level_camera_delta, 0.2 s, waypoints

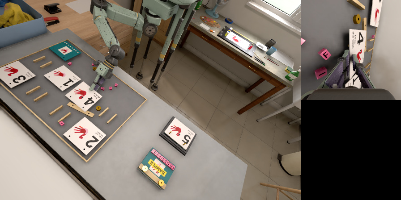R -146 732 528, -44 65 -62, -38 -76 -53, 7. Base. Camera 1554, 21 80 55, 97 -26 0

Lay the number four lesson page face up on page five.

R504458499494500504493
